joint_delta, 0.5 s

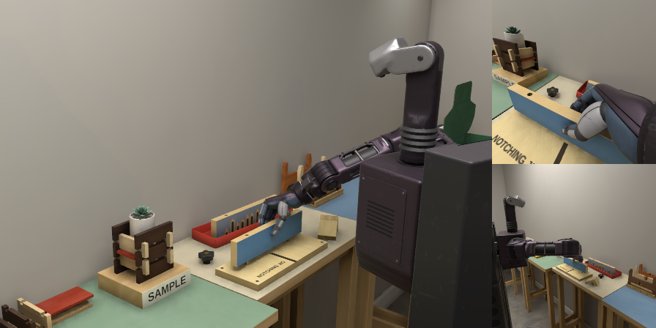R joints 97 39 -114 112 58 -22 81, 477 32 79, -19 52 -83, 90 43 7, 15, tips 12 22 105, 17 49 105, 3 49 105, -11 46 102, -23 47 91. Torso joints 627. Base. Camera -636 802 641, 81 -51 -28, -53 -85 1

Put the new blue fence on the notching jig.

R468500511492469499507499t500499500i500501500m500501500r500501500l500501500 B500500500
